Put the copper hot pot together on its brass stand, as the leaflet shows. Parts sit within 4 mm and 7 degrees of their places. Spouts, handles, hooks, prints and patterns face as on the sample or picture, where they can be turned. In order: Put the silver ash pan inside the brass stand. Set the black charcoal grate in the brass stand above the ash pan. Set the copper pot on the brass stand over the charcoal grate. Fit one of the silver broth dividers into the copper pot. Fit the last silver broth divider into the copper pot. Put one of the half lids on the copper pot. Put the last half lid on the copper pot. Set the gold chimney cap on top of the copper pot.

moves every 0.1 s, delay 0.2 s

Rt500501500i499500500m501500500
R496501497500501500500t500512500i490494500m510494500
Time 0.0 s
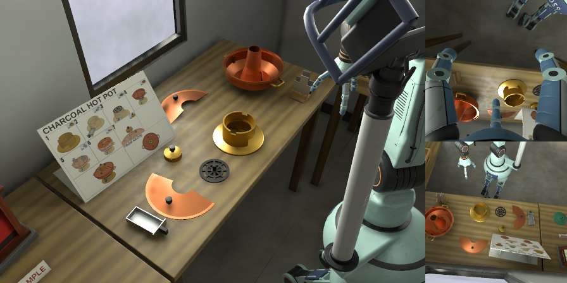C546 R609697503500600499414499449142t500418647i571541647m429541647e616594426

R489503493500502500500
R478507487500504500500t500511500i491495500m509495500
R468510480500507500500t500507499i491495499m509495499
R461512475500508500500t500506500i491495500m509495500
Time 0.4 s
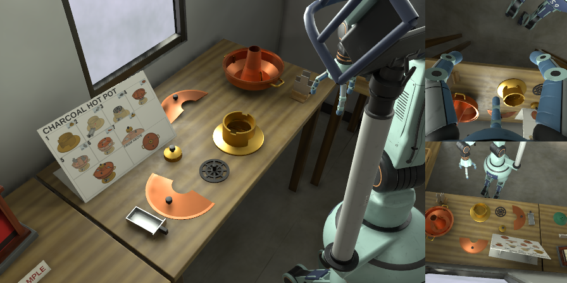C546 R604699500500600499412500452124t500430647i561535647m439535647e616593425

R457513473500509501500t500505500i491495500m509495500
R455513472500509501500t500506500i490494500m510494500
R456513471500509501500t500507500i490494500m510494500
R456514471500509501500t500508500i490494500m510494500
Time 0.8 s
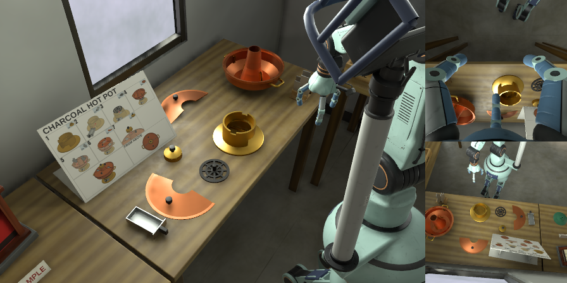C546 R586704489501600500407501464104t500437647i551529647m449529647e617593423

R456514472499509501500t500508500i496498500m504498500
R454513472499509501500t500508500i496498500m504498500
R454513472499509502500t500508500i497498500m503498500
R456513472500509502500t500497500i498499500m502499500
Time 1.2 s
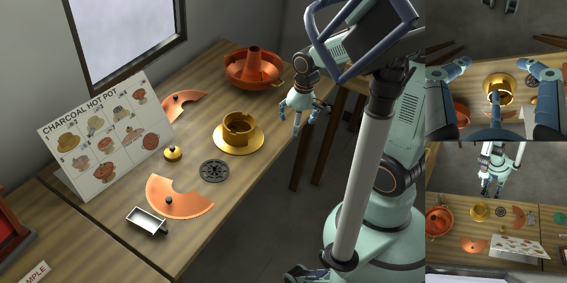C546 R567710476501600500403501477085t500447647i542525647m457525647e614594426

R455514471500510501500t500508499i485491497m515491497
R455514472499509501500t500504500i499500500m501500500
R454514471499509501500t500512499i488493498m512493498
R455513472499509501500t500501500i506504501m494504501
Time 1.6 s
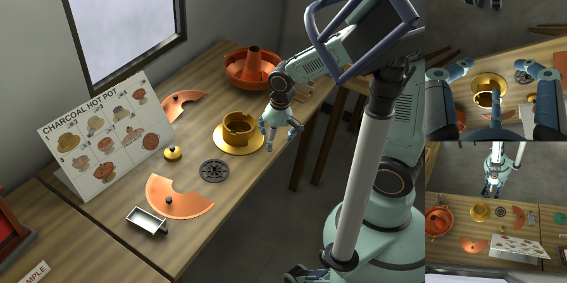C546 R548716464501600500400501490067t500453646i533519646m467519646e605596431

R456513472499509501500
R456514472499509501500
R455514472500510501500i504502500m496502500
R454514472500510501500
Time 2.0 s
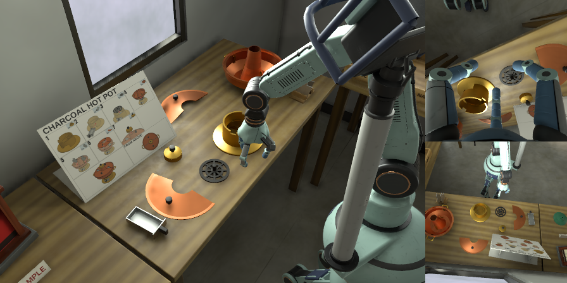C546 R529721452501600500400501504073t500455646i538522647m462522647e591600433

R455514472499509501500
R455514472499509501500
R455513472500509501500
R456513472500509501500
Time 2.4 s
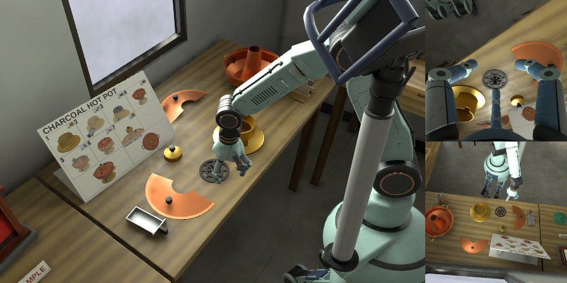C546 R509728440501600500402501518076t500454646i540523647m460523647e575608431

R456514472499509501500
R456513473499509501500
R455513472500509501500
R455514472500509501500
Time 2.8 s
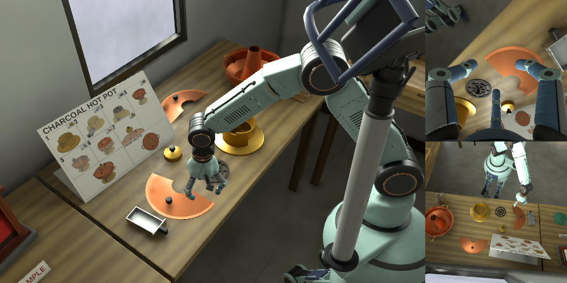C546 R490733428501600500405501531076t500454646i540523647m460523647e560618426

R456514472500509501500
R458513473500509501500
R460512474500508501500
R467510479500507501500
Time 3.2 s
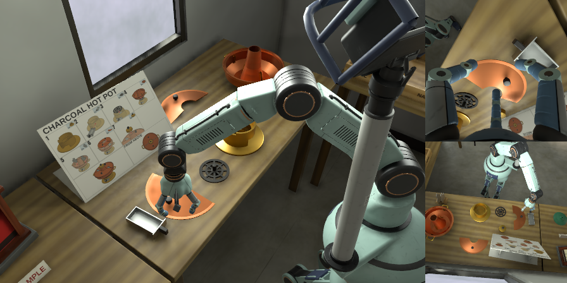C546 R471739416501600500410501544076t500454646i540523647m460523647e546633419

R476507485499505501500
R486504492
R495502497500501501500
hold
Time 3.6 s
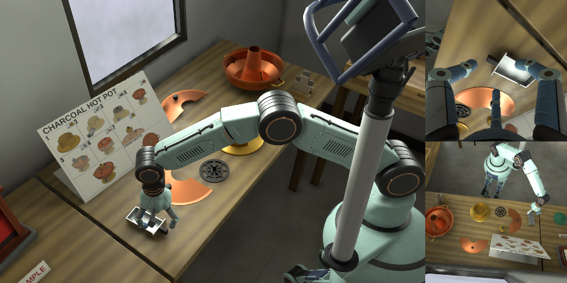C546 R460742409501600500414501551076t500454646i540523647m460523647e539644415

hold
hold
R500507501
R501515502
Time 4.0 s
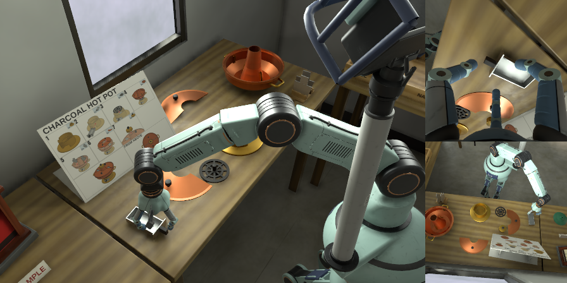C546 R460743409500600500414500551076t500454646i540523647m460523647e539644415

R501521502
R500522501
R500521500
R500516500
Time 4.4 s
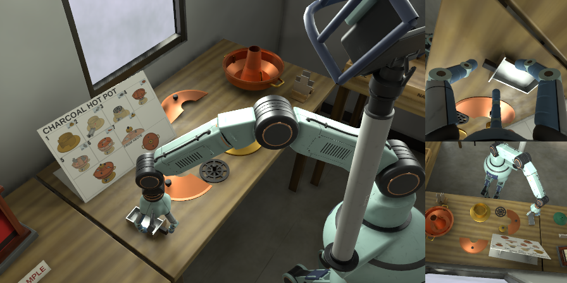C546 R460751409500600500414500551076t500454646i540523647m460523647e537648415

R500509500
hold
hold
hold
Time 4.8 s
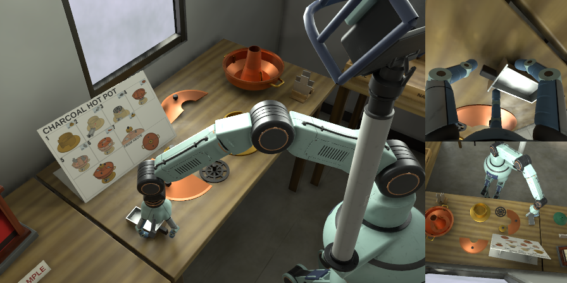C546 R460755409500600500414500551076t500454646i540523647m460523647e536650415

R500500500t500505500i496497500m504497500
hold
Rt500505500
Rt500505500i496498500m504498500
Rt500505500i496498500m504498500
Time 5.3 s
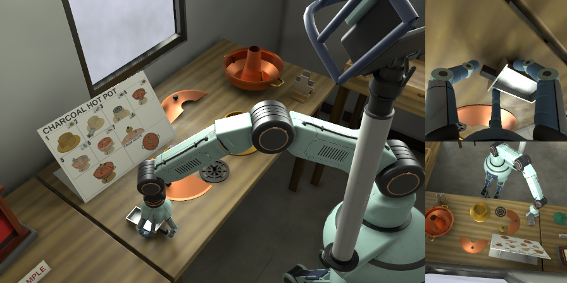C546 R460755409500600500414500551067t500459646i536521647m464521647e536650415

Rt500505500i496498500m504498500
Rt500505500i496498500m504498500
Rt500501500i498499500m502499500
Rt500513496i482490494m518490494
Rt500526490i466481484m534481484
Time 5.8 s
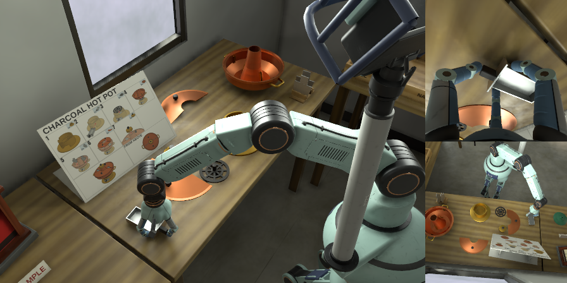C546 R460755409500600500414500551059t500464647i533519647m467519647e536650415

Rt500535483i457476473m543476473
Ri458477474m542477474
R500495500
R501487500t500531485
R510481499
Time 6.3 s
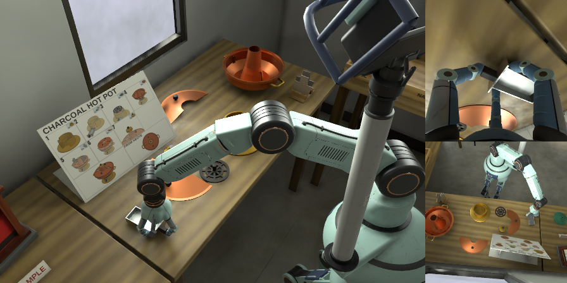C546 R460755409500600500414500551054t500468645i532518646m468518646e537650415

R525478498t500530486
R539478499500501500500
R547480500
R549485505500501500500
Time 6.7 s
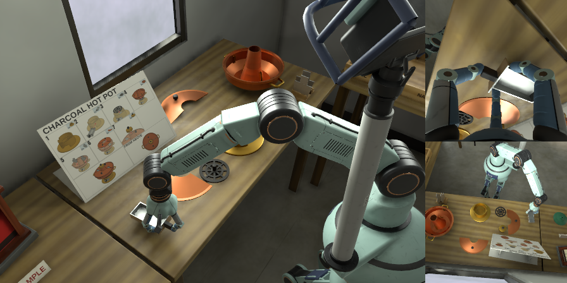C546 R470746409500600500414500552054t500468645i532518646m468518646e544636416

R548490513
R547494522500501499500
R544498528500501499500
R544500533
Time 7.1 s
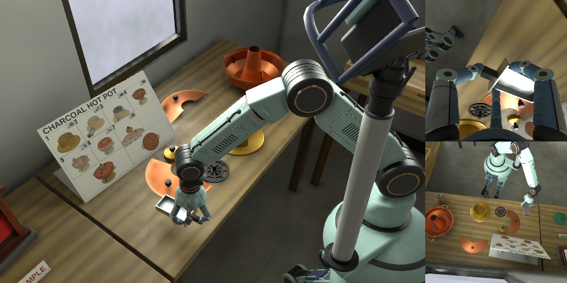C546 R491741414499600500415499553054t500468645i532518646m468518646e556620420

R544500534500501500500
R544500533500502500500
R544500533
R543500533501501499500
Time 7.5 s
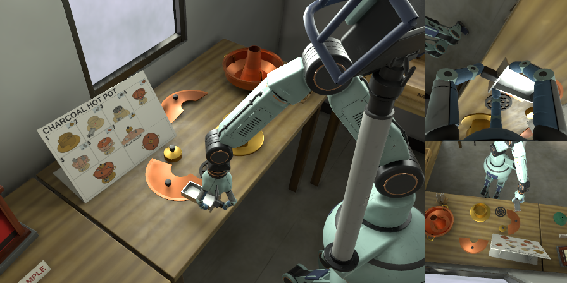C546 R510741428499600499416499554054t500468645i532518646m468518646e568612428

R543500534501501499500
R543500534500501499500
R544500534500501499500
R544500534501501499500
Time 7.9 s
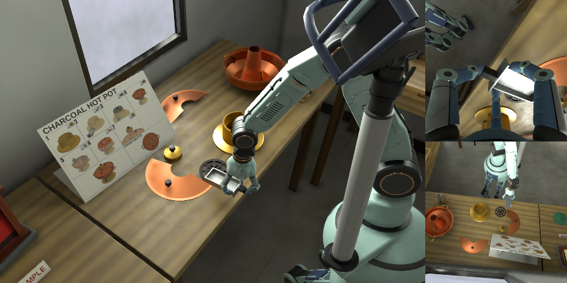C546 R529741442499600499417500555054t500468645i532518646m468518646e578606434

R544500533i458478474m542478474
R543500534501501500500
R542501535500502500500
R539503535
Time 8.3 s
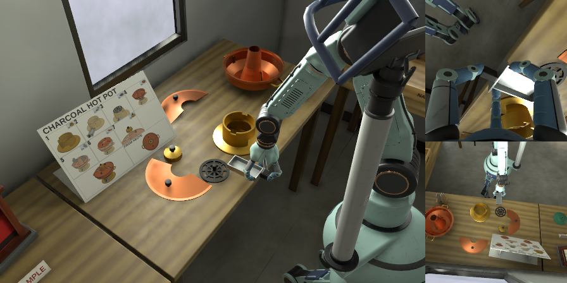C546 R548741457499600500418499557054t500468645i532518646m468518646e589603439

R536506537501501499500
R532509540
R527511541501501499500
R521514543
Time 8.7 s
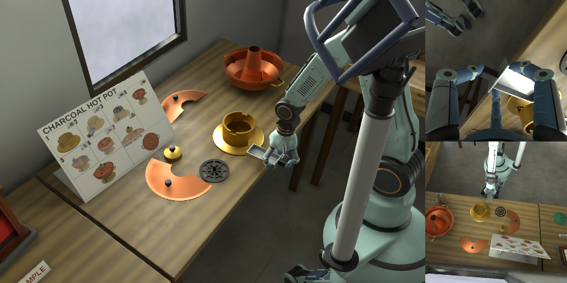C546 R564744472499600499419500558054t500468645i532518646m468518646e594603446

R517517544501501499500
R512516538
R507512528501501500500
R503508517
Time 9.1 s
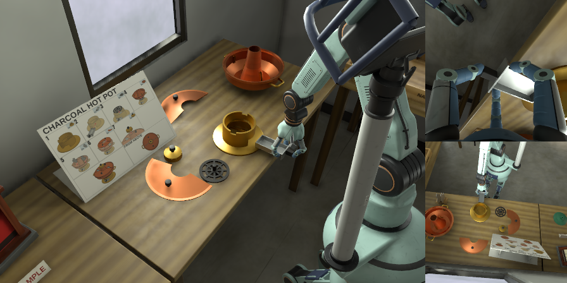C546 R572750489500600499419500559054t500468645i532518646m468518646e594609458

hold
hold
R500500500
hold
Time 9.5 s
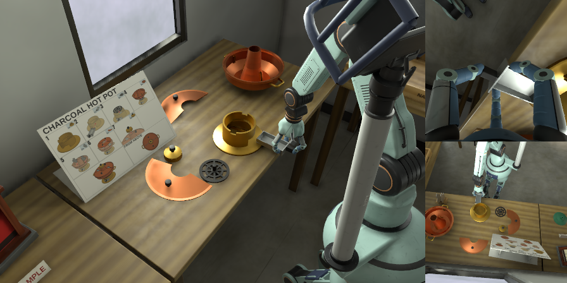C546 R573752494499600500420499560054t500468645i532518646m468518646e594611461

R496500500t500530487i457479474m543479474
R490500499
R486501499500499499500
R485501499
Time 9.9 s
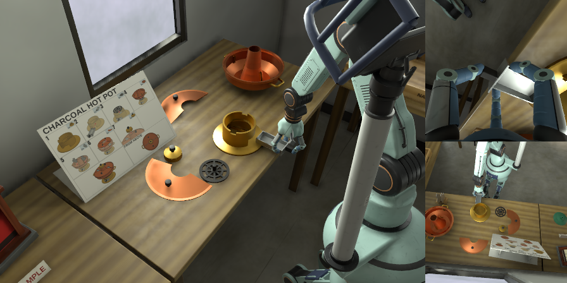C546 R571752494499600500420499560054t500468645i531519646m468518646e593612461

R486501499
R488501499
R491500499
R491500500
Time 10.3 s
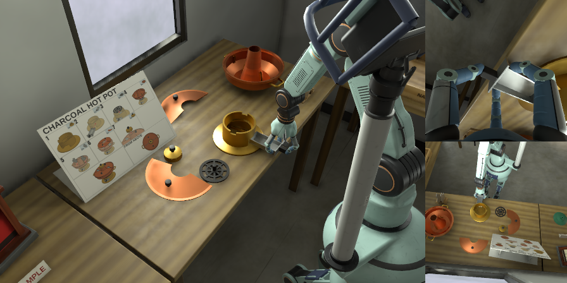C546 R565753493500600500419500559054t500468645i531519646m468518646e590613461

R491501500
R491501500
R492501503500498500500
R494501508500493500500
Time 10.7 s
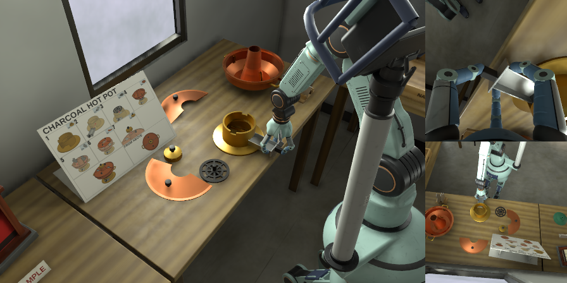C546 R562753493500600500419500559054t500468645i531519646m468518646e588613460

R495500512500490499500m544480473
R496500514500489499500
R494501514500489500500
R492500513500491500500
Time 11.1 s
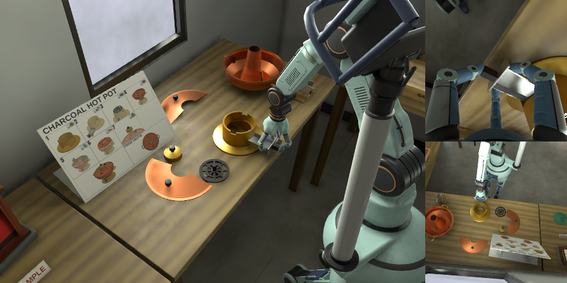C546 R559753498500600500413500549054t500468645i531519646m468518646e587615462

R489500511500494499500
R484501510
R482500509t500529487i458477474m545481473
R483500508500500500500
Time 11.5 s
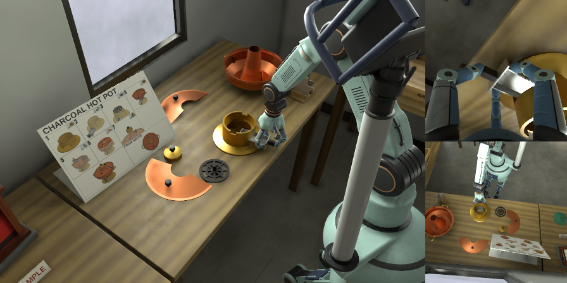C546 R554753503500600500409500541054t500468645i531519646m468518646e585618464

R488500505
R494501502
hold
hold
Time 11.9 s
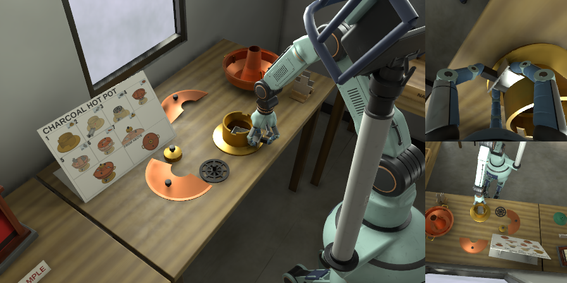C546 R549753506500600500409500541054t500468645i531519646m468518646e583620465

Rt500509500i474487489m528489489
Rt500512503i521512501m479512501
Rt500513503
Ri521512500m479512500
Ri520511497m481510497
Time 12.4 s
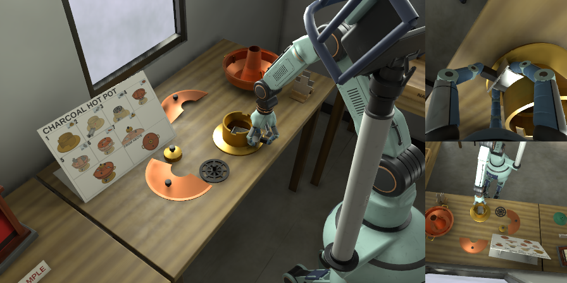C546 R549753505500600500409500541059t500472648i535522647m464522647e583620465

Rt500502500i507503499m495503499
Ri501500500m501500500
Rt500501500i495497501m505497501
hold
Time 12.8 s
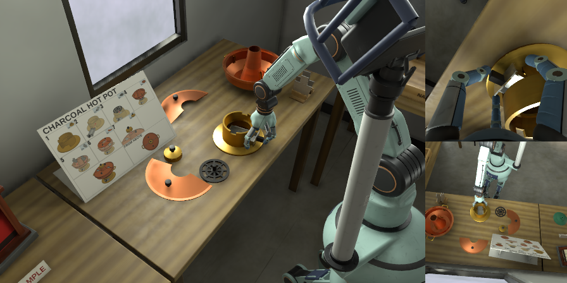C546 R549753505500600500409500541084t500480649i557533646m444532646e583620465

hold
hold
Rt500507498
hold
hold
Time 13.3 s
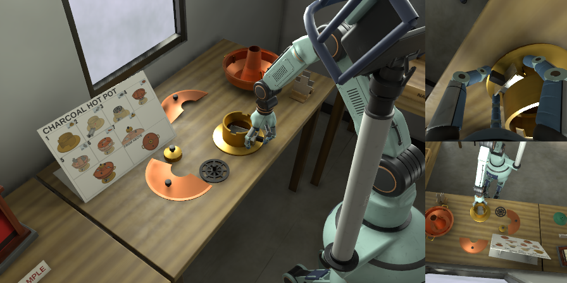C546 R549753505500600500409500541077t500481649i552531647m448530647e583620465

hold
hold
Rt500502500
Rt500503499
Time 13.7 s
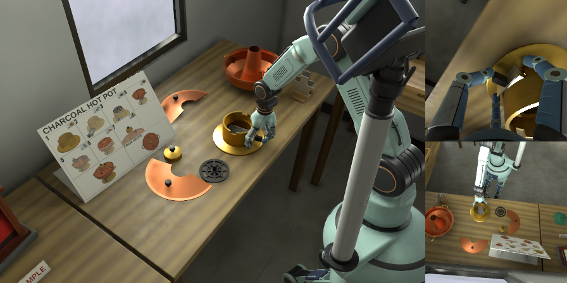C546 R549753505500600500409500541072t500488647i552531647m448530647e583620465

Rt500504499
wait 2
R501492500t500500499i490494500m510494500
R502484499t500500499
R504476494500499500500i490494500m510494500
R505472486500498500500t500499501i490494500m510494500
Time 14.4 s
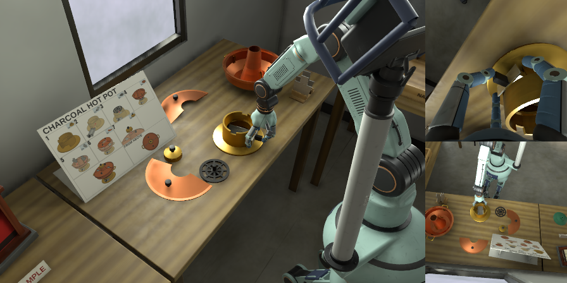C546 R550750505500600500409500541062t500489646i546527647m454526647e584618464

R506477472500495500500t500499501i490494500m510494500
R504486460500493500500i490494500m511494500
R494493458499492500500i490494500m511494500
R482496462499491499500i490494500m511494500
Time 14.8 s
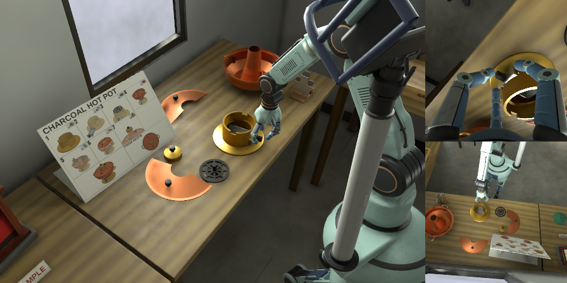C546 R552740494500600501406499534046t500488647i535521647m465520647e589609454

R468499469499491499500i490494500m511494500
R460500475499491500500i490494500m511494500
R455501481499491500500t500494499i499499499m502499499
R452502486500491501500t500492500i494496500m505497500
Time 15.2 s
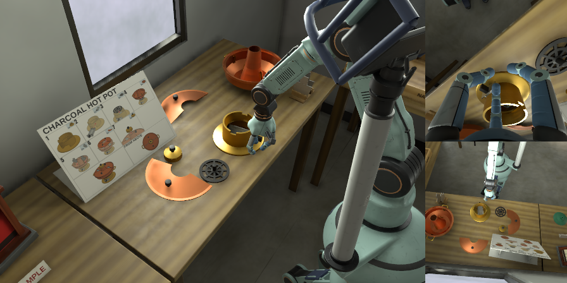C546 R540739480501600500402500522028t500488647i524514647m478513647e584608448

R451503488500491501500i495497500
R451503489500491500500
R454503490500492500500t500499500
R459502491499493501500
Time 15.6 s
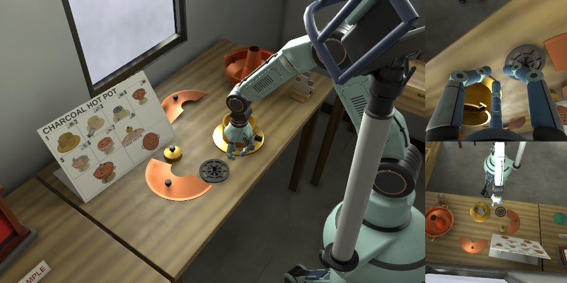C546 R519740475501600500400501508025t500480647i518511647m482511647e573615447

R468501493499494501500
R480501496500496501500
R490501498
hold
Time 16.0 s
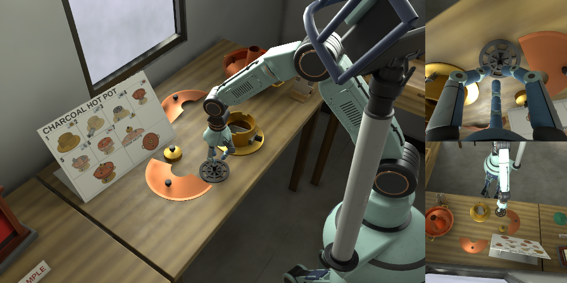C546 R505741472501600500400501499024t500480647i517510647m483510647e565621446

hold
hold
R501507500
R501515500
R501520500
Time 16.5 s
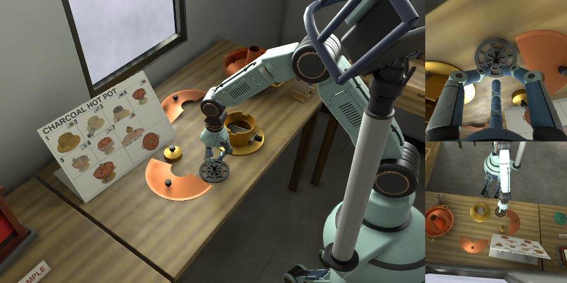C546 R504742472500600500400500499024t500480647i517510647m483510647e564621447

R501521499
R501520499
R501516500
R500509501
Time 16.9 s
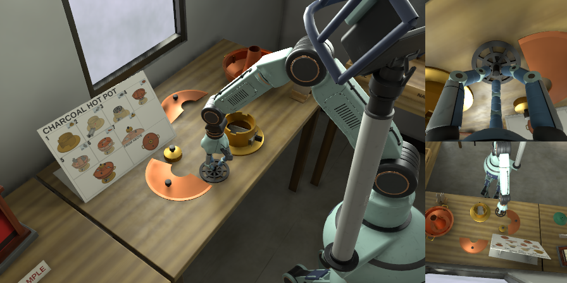C546 R505751471500600500400500499024t500480647i517510647m483510647e561626448

hold
hold
hold
Rt500505500i496497500m505497500
hold
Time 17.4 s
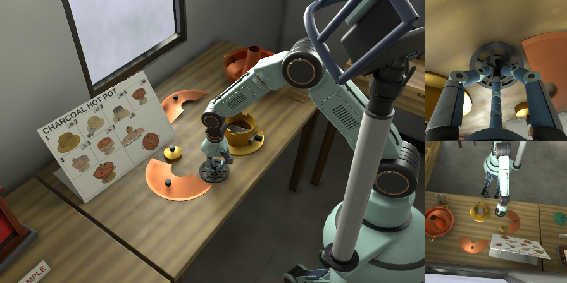C546 R505753472500600500400500499024t500480647i517510647m483510647e560627449

Rt500505500i495497500m505497500
Rt500505500i495498500m506497500
Rt500505500i495498500m506497500
Rt500505500i499500500m501499499
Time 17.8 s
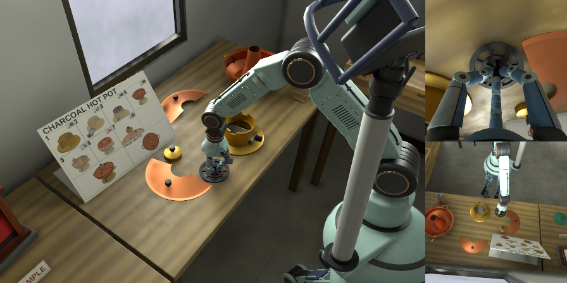C546 R505753471500600500400500499013t500486647i513507647m487507647e560627449

Rt500503498i494497497m506496496
Rt500509495i486492492m514492491
Rt500514491i479488486m521488486
Rt500516491i478488485m523487485
R500496500
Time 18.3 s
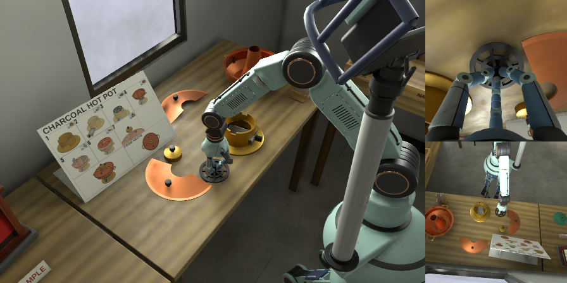C546 R505753471500600500400500499009t500488646i512506647m489506647e560627449

R500488500i479489486m522488486
R502477503500501500500
R506466509500503500500
R510458516500506500500
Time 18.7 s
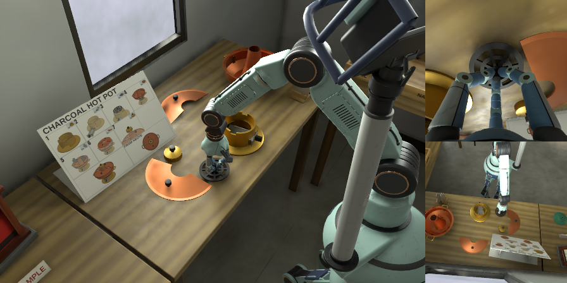C546 R505749472500600500400500500008t500489646i511506647m489506647e562624448

R512454521500507500500
R513457524500508500500
R515463526500509500500
R517470531500510500500
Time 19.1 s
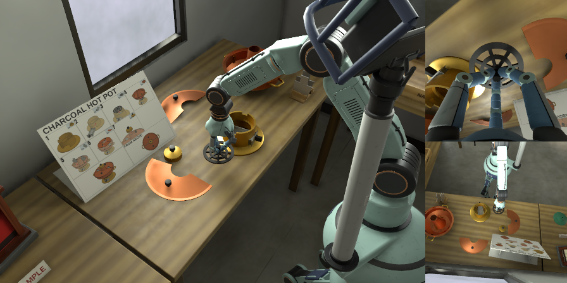C546 R510731480500600500400500509008t500489646i511506647m489506647e572616448

R520481536500510500500
R522493540500511499500
R523501543500512499500
R523507542501511500500
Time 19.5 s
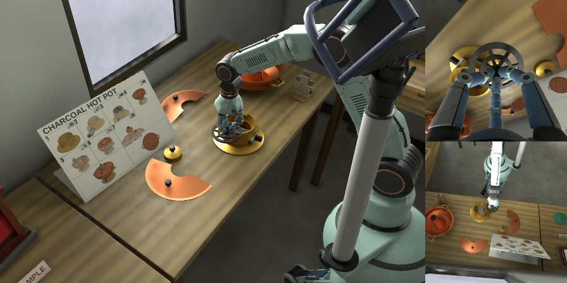C546 R518722495500600500403500525008t500489646i511506647m489506647e578614452

R521511539501510500500
R518512532500509500500m522489486
R512509523500506500500
R507505513501503500500
